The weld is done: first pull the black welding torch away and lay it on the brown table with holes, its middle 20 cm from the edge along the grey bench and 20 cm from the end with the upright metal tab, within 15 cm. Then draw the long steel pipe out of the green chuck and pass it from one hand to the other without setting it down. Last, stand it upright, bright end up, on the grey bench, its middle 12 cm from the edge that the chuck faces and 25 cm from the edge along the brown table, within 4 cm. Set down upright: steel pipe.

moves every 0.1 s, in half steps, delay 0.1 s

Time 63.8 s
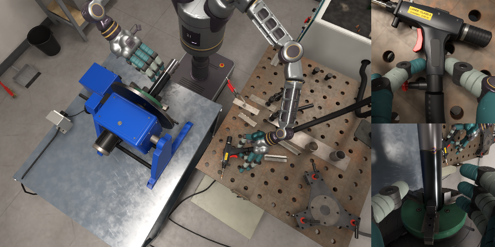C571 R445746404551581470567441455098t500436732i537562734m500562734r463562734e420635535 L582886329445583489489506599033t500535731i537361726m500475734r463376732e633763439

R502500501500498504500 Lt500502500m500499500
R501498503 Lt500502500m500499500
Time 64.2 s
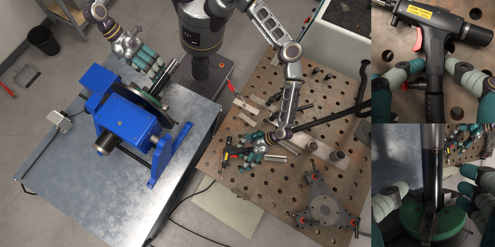C571 R446746403549582471570443457098t500436732i537562734m500562734r463562734e422635533 L582887329446583488489507599038t500538731i537361726m500472734r463376732e632763439

L500498504t500511501i500486490m500483500r500482490
Lm500486500r500474485
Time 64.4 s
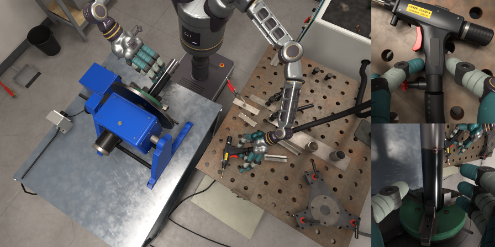C571 R446746403549582470570443457098t500436732i537562734m500562734r463562734e422635533 L583887329446584488489507599045t500541731i537358724m500468734r463372730e632763439

Lt500509501i500493495m500492500r500476484
Lt500507501i500484487r500482487
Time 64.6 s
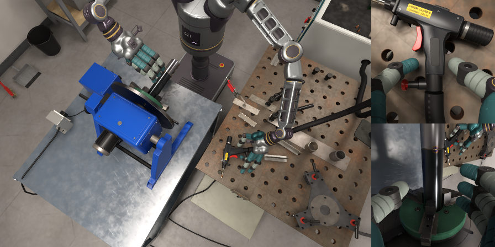C571 R446746403549582470570443457098t500436732i537562734m500562734r463562734e422635533 L583887329446584489489507599060t500546731i537353721m500458734r463354720e632763439

Lt500506501r500487490
hold
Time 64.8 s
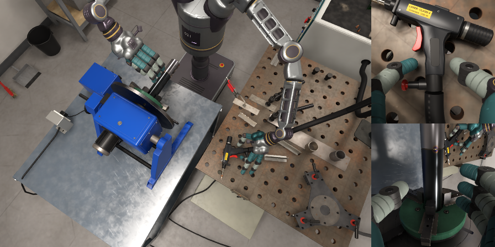C571 R446746403549582470570443457098t500436732i537562734m500562734r463562734e422635533 L582887329446584489489506599063t500549732i537344714m500457734r463343712e632763439

Li500494494r500495496
R499494506 Li500496496
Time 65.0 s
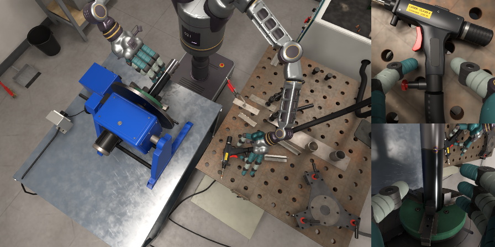C571 R446746403549582470570443457098t500436732i537562734m500562734r463562734e422635533 L582887329446584489489506599065t500550732i537339710m500457734r463338708e632763439

R498492508 Li500495496
R499494506 Li500496496r500499499
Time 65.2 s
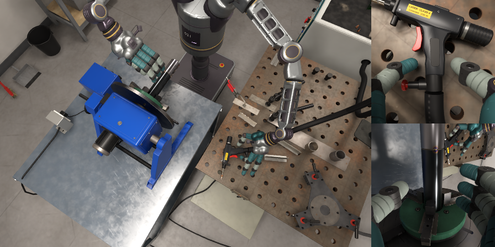C571 R445746403549582470570443457098t500436732i537562734m500562734r463562734e422635533 L582887329446584489489506599065t500550732i537340711m500457734r463337707e632763439

Li500497497
Lt500502500
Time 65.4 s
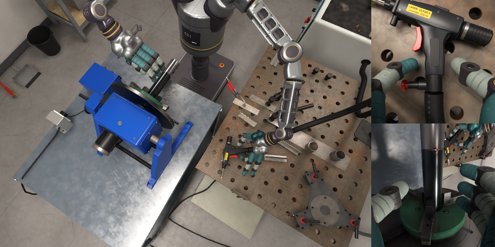C571 R445746404549582470570443457098t500436732i537562734m500562734r463562734e422635534 L582887329446584489489506599065t500550732i537337707m500457734r463336707e632763439

Rt500503500i500497500m500497500r500497500 L498496503t500508500m500494500
R502502501t500505500i500495500m500495500r500495500 L500488504t500514500m500490500
